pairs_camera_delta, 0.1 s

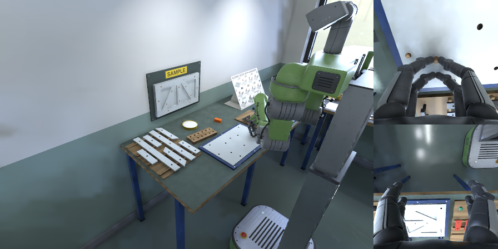R 914 -87 1472, 0 86 51, -73 35 -59, 126, tips 18 -74 147, 18 74 147, -18 74 147, -18 -74 147. L 466 65 1402, 0 86 51, -60 -41 69, 5, tips 18 11 147, 18 -11 147, -18 -6 146, -18 7 146. Base. Camera 809, 0 -86 -51

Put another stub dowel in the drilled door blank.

R: index index_x=+0 index_y=+0 index_z=+0 | L: position x=+0 y=+4 z=+3 rotation rx=+0.1 ry=+0.0 rz=+0.1 grip=-5 thumb thumb_x=+0 thumb_y=-4 thumb_z=-2 index index_x=+0 index_y=+7 index_z=-2 middle middle_x=+0 middle_y=+4 middle_z=-2 ring ring_x=+0 ring_y=-4 ring_z=-2 | base forward=+0 left=+0 turn_left=+0.0
